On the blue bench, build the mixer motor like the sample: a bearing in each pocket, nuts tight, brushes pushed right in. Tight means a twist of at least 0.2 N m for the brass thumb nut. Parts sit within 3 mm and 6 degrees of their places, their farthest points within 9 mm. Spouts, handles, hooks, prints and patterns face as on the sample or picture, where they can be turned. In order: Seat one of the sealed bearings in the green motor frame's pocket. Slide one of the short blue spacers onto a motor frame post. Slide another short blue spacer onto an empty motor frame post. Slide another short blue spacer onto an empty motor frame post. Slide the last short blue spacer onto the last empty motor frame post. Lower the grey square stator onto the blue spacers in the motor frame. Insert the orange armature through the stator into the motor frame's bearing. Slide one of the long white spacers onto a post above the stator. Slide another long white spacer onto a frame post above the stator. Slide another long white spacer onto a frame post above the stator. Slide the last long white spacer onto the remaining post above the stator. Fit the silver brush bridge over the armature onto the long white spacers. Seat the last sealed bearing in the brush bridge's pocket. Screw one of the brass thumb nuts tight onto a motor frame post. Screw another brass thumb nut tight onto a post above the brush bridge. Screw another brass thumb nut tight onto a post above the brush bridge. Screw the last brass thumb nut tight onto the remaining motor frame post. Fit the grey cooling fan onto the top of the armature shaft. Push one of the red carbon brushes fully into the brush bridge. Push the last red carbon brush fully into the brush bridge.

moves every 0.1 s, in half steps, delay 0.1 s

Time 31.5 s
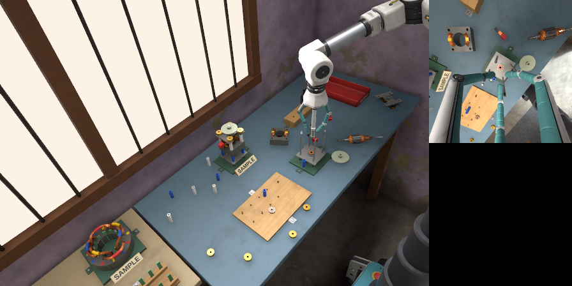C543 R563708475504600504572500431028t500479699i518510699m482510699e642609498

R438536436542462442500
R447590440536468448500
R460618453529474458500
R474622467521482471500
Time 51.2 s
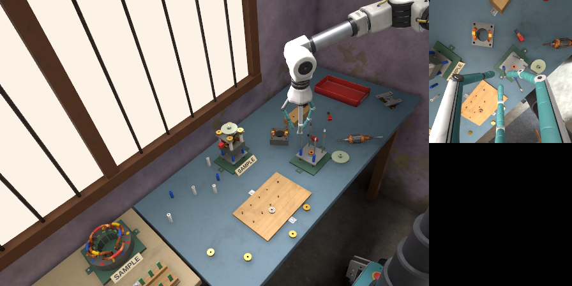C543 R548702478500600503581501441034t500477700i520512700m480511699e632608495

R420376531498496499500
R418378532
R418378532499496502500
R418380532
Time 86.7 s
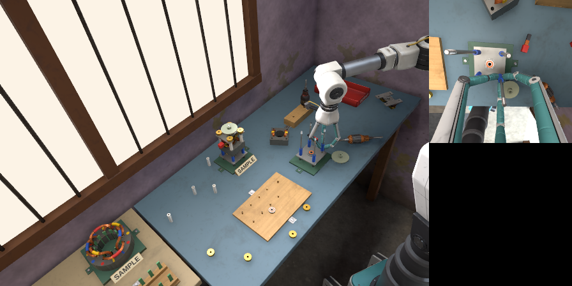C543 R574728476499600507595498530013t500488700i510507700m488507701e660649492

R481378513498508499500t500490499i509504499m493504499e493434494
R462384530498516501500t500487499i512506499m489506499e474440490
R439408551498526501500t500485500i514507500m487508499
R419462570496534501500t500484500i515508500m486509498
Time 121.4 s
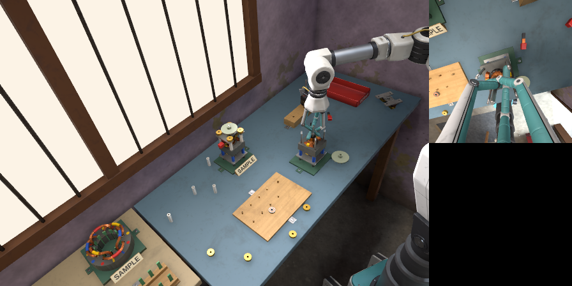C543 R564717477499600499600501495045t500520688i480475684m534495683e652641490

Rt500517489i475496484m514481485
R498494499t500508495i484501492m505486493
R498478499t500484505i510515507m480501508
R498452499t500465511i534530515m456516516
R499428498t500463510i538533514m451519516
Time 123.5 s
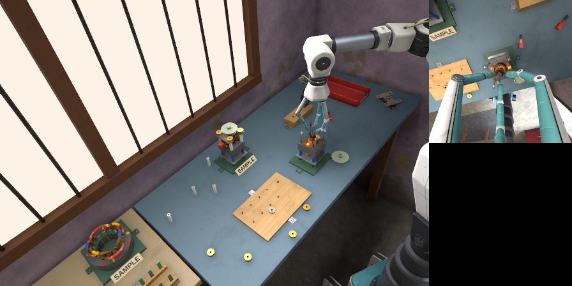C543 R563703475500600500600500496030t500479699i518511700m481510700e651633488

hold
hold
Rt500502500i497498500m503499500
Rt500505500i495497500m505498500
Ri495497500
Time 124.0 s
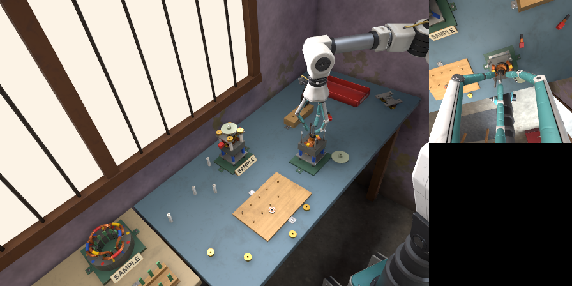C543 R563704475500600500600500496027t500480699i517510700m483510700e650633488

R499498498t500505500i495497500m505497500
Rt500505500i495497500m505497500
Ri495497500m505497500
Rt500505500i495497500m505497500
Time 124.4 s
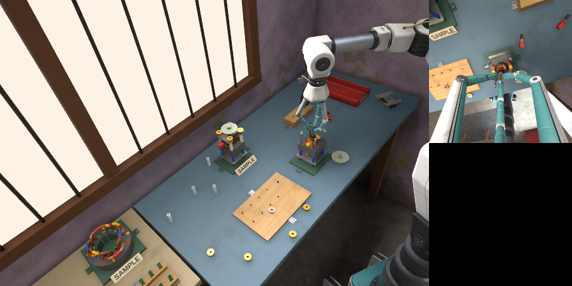C543 R563703475500600500600500496012t500487699i510506700m489506700e650633488

Rt500505500i495497500m505497500
Rt500505500i495497499m505497499
Rt500502499i495497498m505497498
Rt500509496i487493494m513493494
Rt500515493i479488489m521488489
Rt500517492i477487488m523487488
hold
Rt500516494
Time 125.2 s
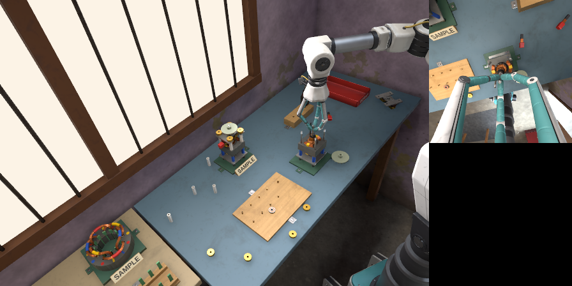C543 R563704475500600500600500496002t500492698i506503699m494504699e650633488

Ri478488489
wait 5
R499498502
R501498504
R502498509
R504498507
R503498505
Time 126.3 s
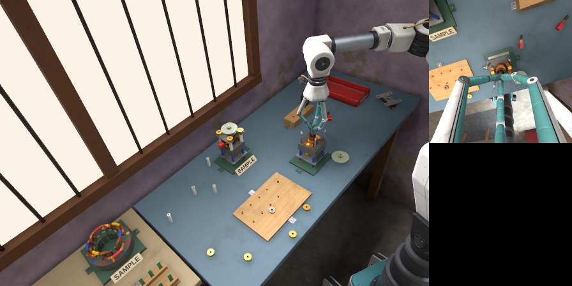C543 R563704476500600500600500496002t500492698i506503699m494504699e651633488

hold
Ri477488489m522486489
hold
hold
hold
hold
hold
R499496498
R499494498
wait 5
R499494498t500508497i488494495m511493495
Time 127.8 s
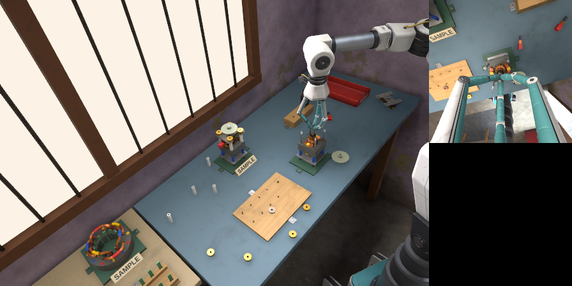C543 R563704477500600500600500496002t500492698i506503699m493504699e651633488

R499490498t500500499i500500501m500500501
R499480498t500499500i501500500m499500500
R499468496t500499500i501501499m499501499
R499456496t500498500i501501499m499501499
R499448496t500497500i502501500m498501500
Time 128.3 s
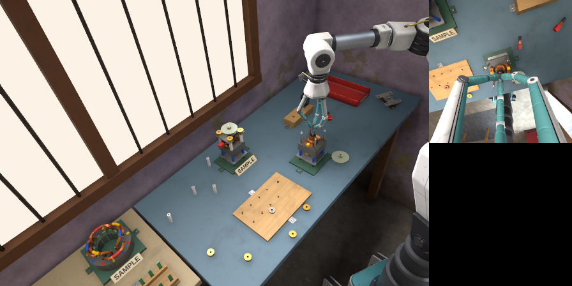C543 R563701477500600500600500496007t500490698i508504700m491505700e651632488

R499450498t500491500i509505500m492504500
R499460498t500488501i512507500m489506500
R499478498t500491501
hold
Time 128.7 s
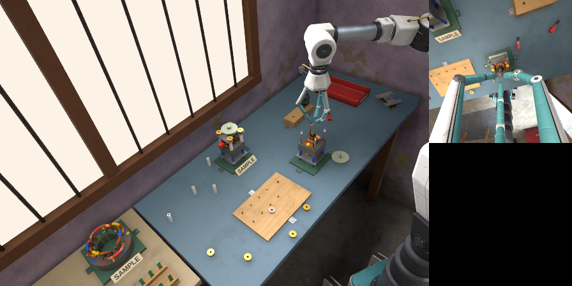C543 R563693477500600500600500496024t500481699i515509699m484509699e651628487

hold
hold
hold
B498505503
B495513508
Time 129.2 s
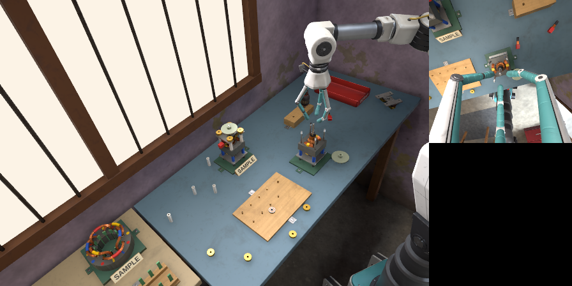C543 R563692477500600500600500496034t500477699i520511699m480511699e651628487

B492524514
B489534519
B486543524
B482550529
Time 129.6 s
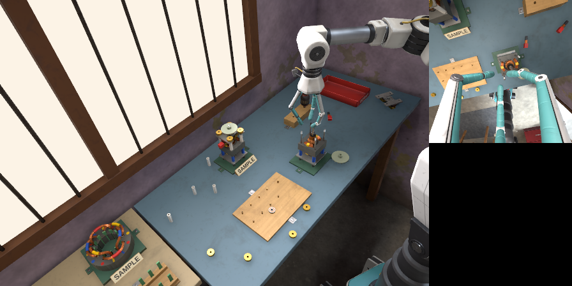C543 R554692469500600500600500499034t500477699i520512699m480511699e638628482

B480555533
B478559536
B477563538
B475565540
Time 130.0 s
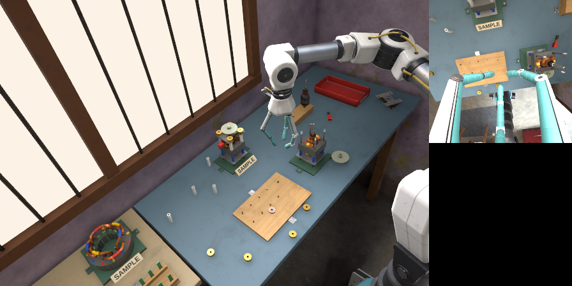C543 R525692444500600500600500509034t500477699i520512699m480511699e609628466

B475566540
B475565540
B476563538
B478560536
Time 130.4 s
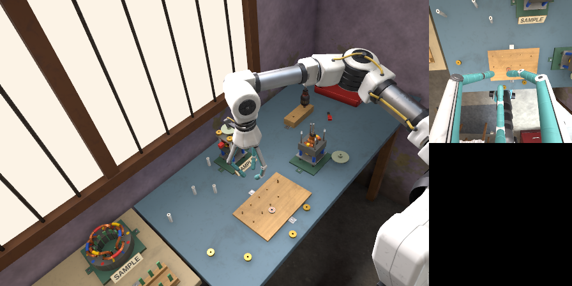C543 R496692412500600500598500520034t500477699i520512699m480511699e578628443

B481555533
B483548529
B485540524
B489531519
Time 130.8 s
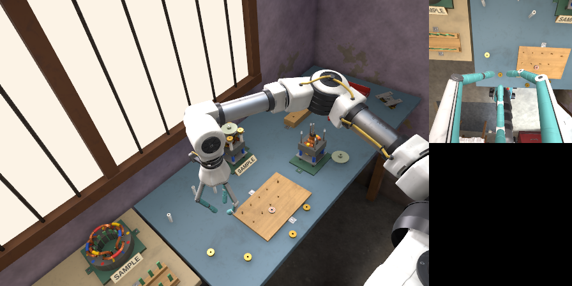C543 R473692382500600500596499529034t500477699i520512699m480511699e553628422

B492522513
B496512508
hold
hold
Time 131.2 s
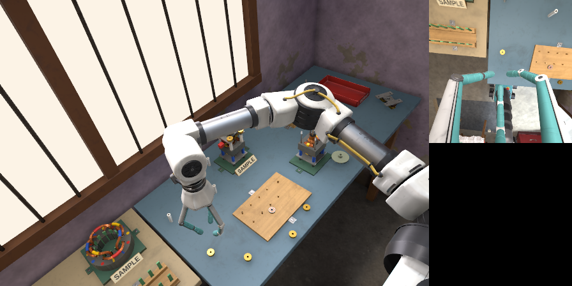C543 R465692368501600500594499533034t500477699i520512699m480511699e543628412

hold
hold
hold
hold
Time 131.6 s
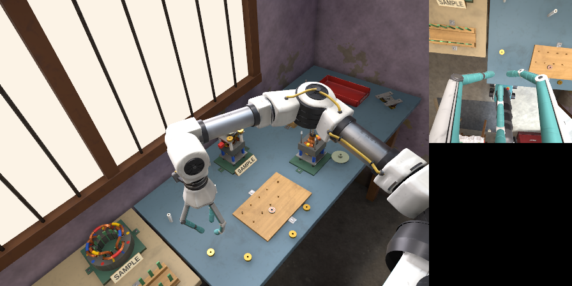C543 R466692369500600500594500534034t500477699i520512699m480511699e543628412

hold
hold
hold
hold
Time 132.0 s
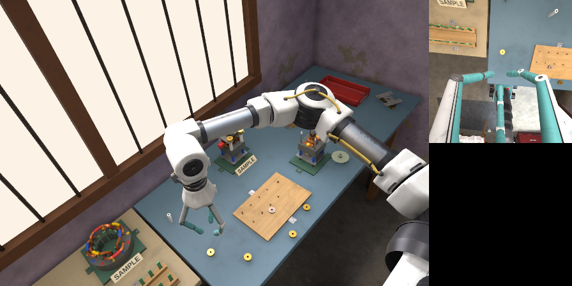C543 R465692368500600500594500534034t500477699i520512699m480511699e542628411

R492506506502500501500t500501500i499500500m501500500
R480518517503500503500t500507498i490495497m510495497
R463534533505500506500t500502500i498499500m502499500
R448548547508500509500t500506499i493496498m507496498
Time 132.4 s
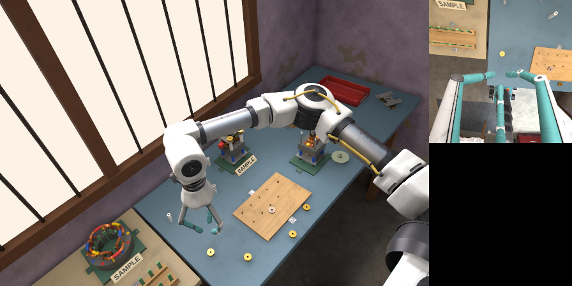C543 R463694370499600501594500534023t500481698i515509698m485509698e542628411

R436562562510500509500t500498501i503502501m497502501
R425572572511500512500m497501501
R418578580513500512500i504502502
R416582581515500513500
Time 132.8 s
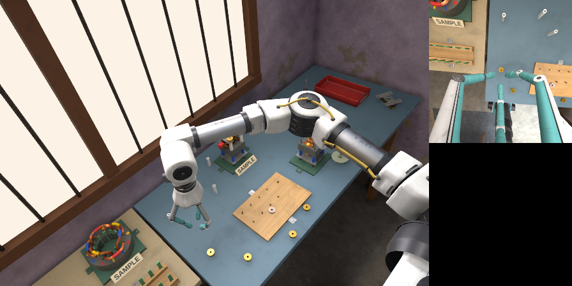C543 R451705382494600506594504534027t500480699i517510699m483510699e539633411

R416582581514500515500
R416582581514500515500
R416580581514500515500
R419578578514500515500
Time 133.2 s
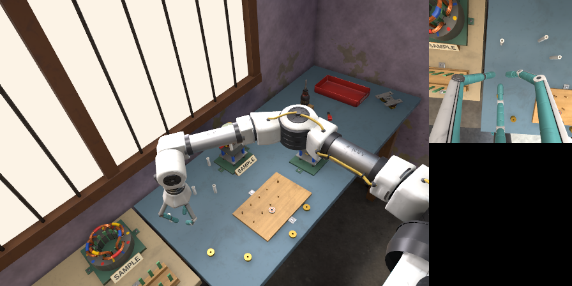C543 R436719398487598514594508534028t500480699i518510700m482510699e534641407

R427570570513500512500
R439560559511500512500
R454542543508500509500
R469528528507500506500
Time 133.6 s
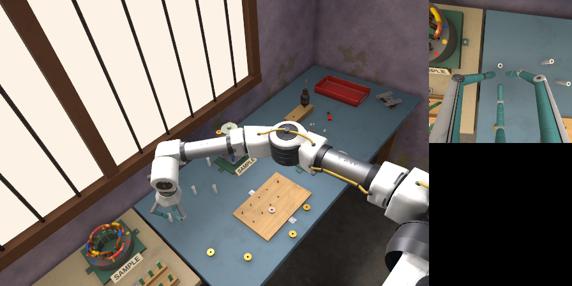C543 R423732411481596520593511535028t500480699i518510700m482510699e527650401

R483514514
hold
hold
hold
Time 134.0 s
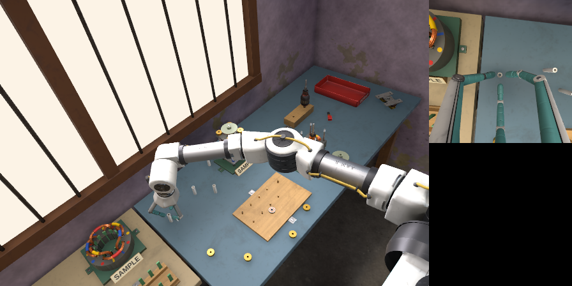C543 R420735414479595522593512535028t500480699i518510700m482510699e524653398

hold
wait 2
R496508501
R491518503501500502500
R489528503
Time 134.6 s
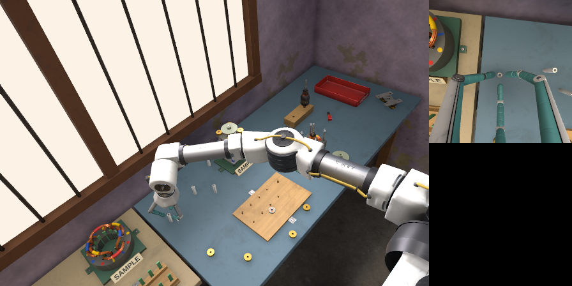C543 R420735414479595522593512535028t500480699i518510700m482510699e524653398

R491526503
R496518501
hold
hold
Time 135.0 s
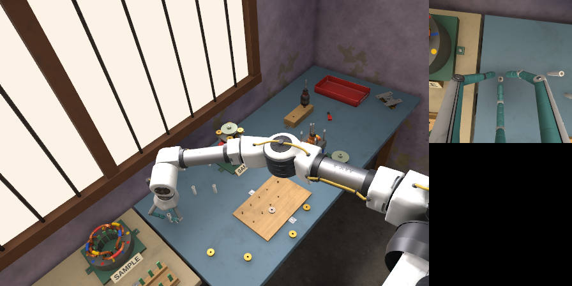C543 R418740415478595523593513535028t500480699i518510700m482510699e523656396

hold
Rt500502501i498499501m502499501
hold
Rt500502501i497498501
Rt500503500i496498499m503498500
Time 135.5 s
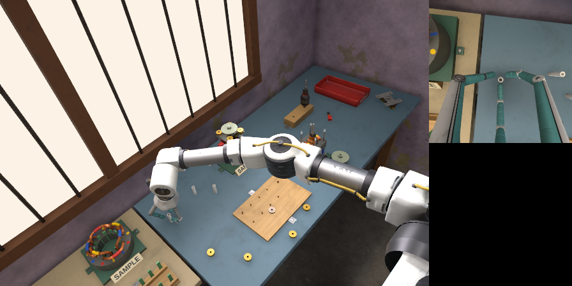C543 R418740415478595523593513535025t500481700i517510701m483509700e523656396

Rt500503500i496497499m503498500
Rt500504500i496497499m503498500
Rt500504500i497498500m504498500
Rt500504500i496498500m504498500
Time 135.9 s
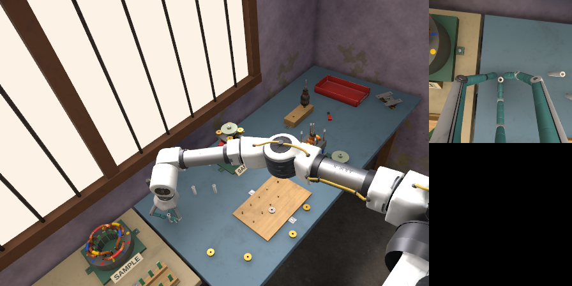C543 R418740415478595523593513535017t500485700i512507700m487507700e523656396

Rt500505499m504498499
Rt500505499i497498499m504498499
Rt500506499i495497499m505497499
Rt500506498i494497498m505497498
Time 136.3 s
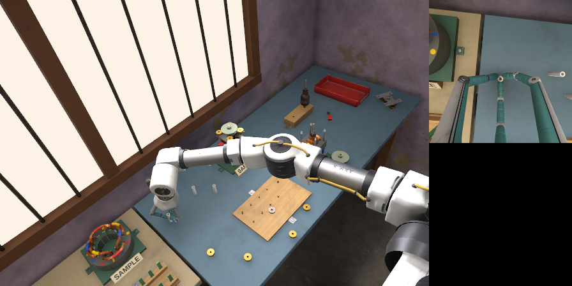C543 R418740415478595523593513535010t500489700i510506700m490506700e523656396

Rt500507498m506496498
R503496497t500506498i495496498
R504482493t500506498i495495498m505495498
R511466493
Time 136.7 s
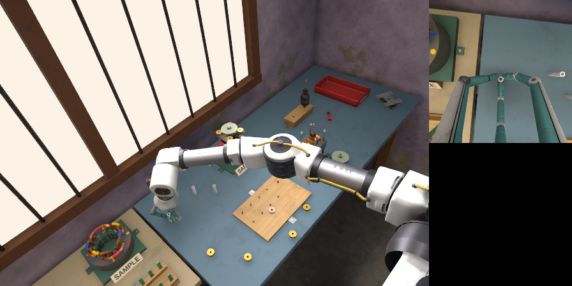C543 R418740415478595523593513535009t500490700i509506700m490506700e523656396

R532452499498502499500
R557446511498504499500
R590448533497510497500
R612452550497512497500
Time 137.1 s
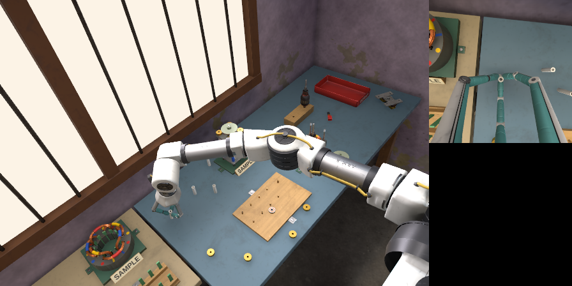C543 R423733415478595523593513534009t500490700i509506700m490506700e527651402

R627458558495514496500
R630460561495514496500
R632458560495516496500
R631458559495516496500e615470557
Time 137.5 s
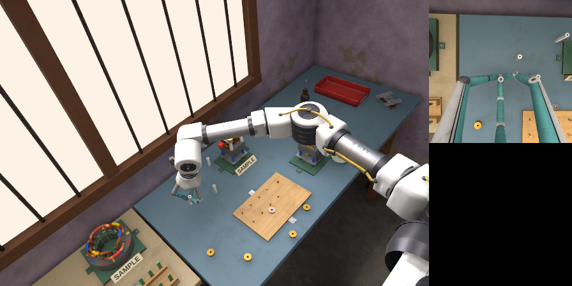C543 R443726425481596522596513526009t500490700i509506700m490506700e546645417

R631458559495516496500
R630458561495514496500
R630460561495514496500
R630460561495516496500
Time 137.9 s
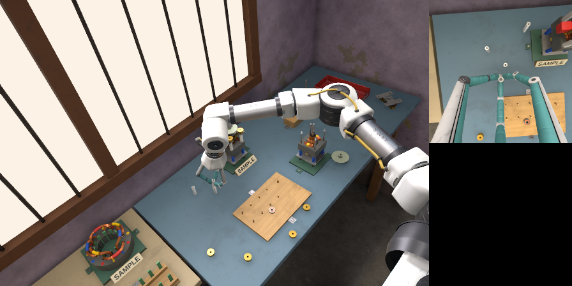C543 R467719436484596521598513517009t500490700i509506700m490506700e567640426

R630458561497516495500
R630458561497516495500
R631458559497514497500
R630458561495514496500e610490501
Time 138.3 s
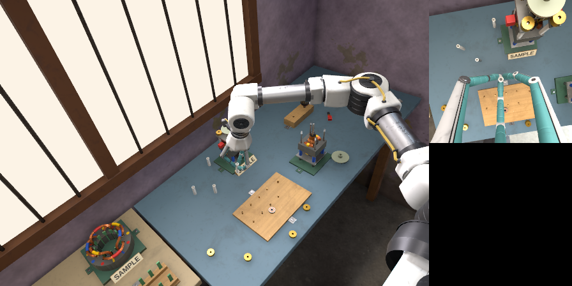C543 R490712447487597520599511508009t500490700i509506700m490506700e588638430

R630458561495514496500
R630458561495516496500
R629460559497516497500
R630458561497516497500
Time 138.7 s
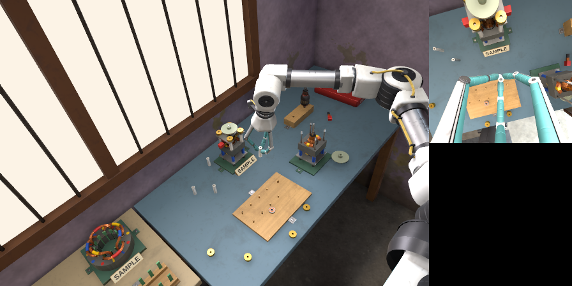C543 R513705458490598518599510499009t500490700i509506700m490506700e608636430

R628458561497516495500
R626460560497514497500
R614466552497512497500
R598474543497510497500
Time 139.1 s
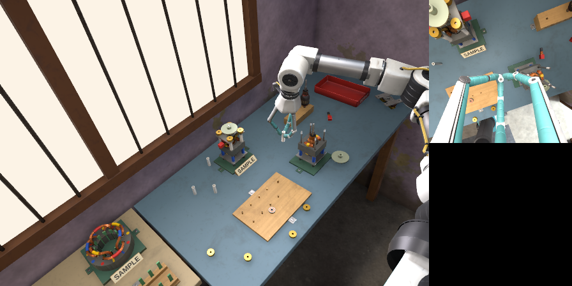C543 R536699469493598517599509489009t500490700i509506700m490506700e624637427

R572484532499508498500
R548494522499506498500
R526498512501504498500
hold
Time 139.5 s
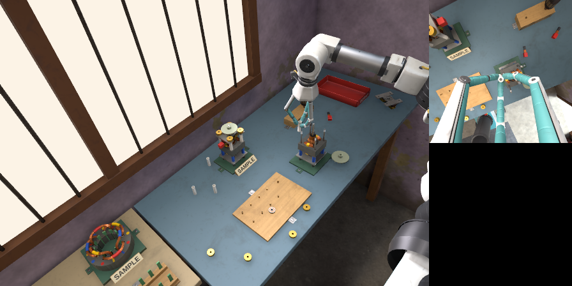C543 R551696476495599515598508484009t500490700i509506700m490506700e632638424

hold
hold
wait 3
R497496495
Re501496498
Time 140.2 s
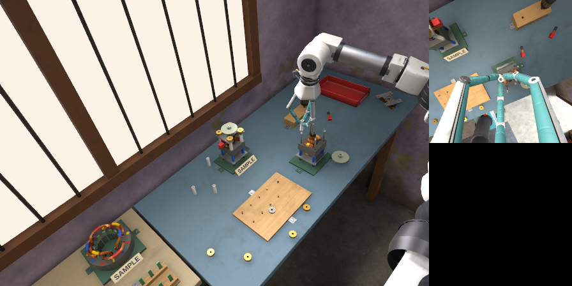C543 R552696477496599516598507483009t500490700i509506700m490506700e633639424

hold
hold
hold
hold
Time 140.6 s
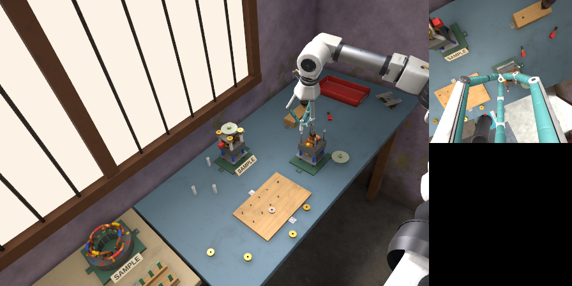C543 R552696477496599516598507483009t500490700i509506700m490506700e633638424

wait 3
R502488492502506501500
R506480487504512499500
R512480481510526501500
R516490473515540500500
R522500467520556502500
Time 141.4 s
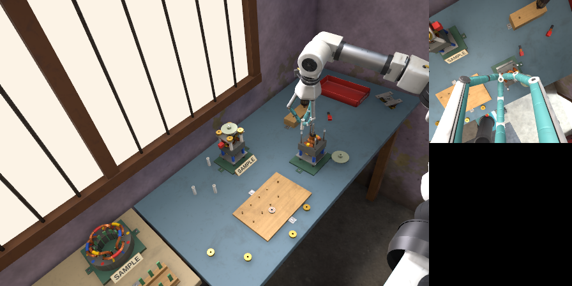C543 R553694476497598518597508477009t500490700i509506700m490506700e634637423

R524502461524568503500
R526502460527574502500
R526500462527574502500
R522502467523566500500e496494501
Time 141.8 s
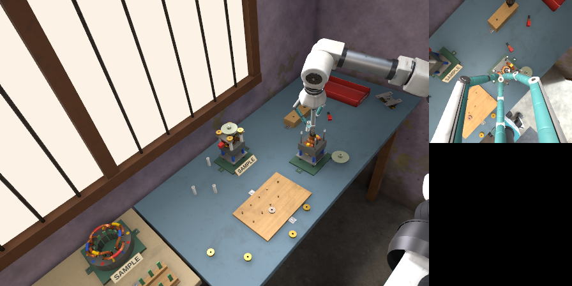C543 R558694471505595531582514444009t500490700i509506700m490506700e638638421

R519502470518556501500e496490501
R515500477514542502500e496492501
R509498484510528501500e498500501
R505498491504516499500
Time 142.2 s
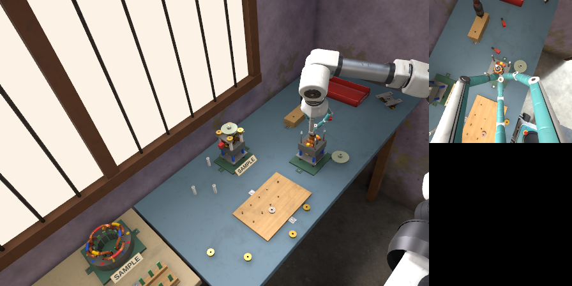C543 R562695466517591539557523421009t500490700i509506700m490506700e637636422

hold
R501498496500502500500
hold
hold
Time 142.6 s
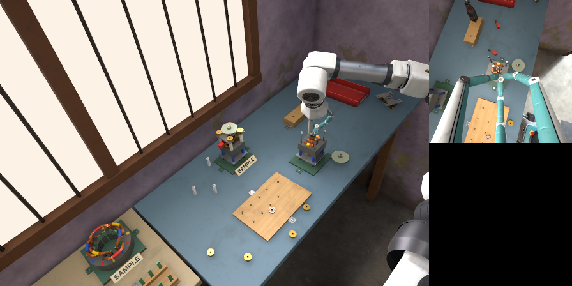C543 R563695466520590540552525418009t500490700i509506700m490506700e636637422

hold
hold
hold
R499504496502500501500
R499514496
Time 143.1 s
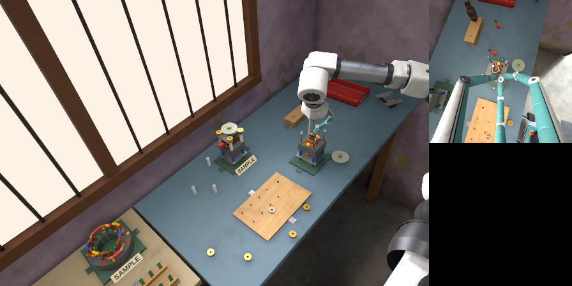C543 R563695466519590540552525418009t500490700i509506700m490506700e636637422

R499528496
R499538496
R499556498
R499570496
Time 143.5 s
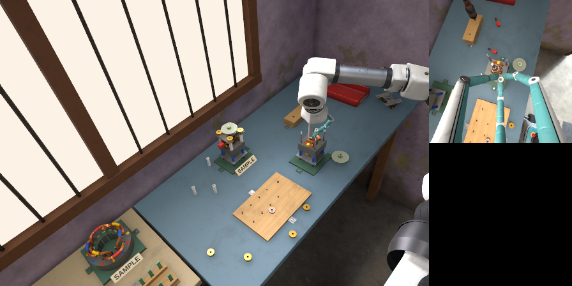C543 R563700465519589540552526418009t500490700i509506700m490506700e637638422

R499564498
R501550496
R502532492t500505499i494500499m502500500
Rt500504499m500503501
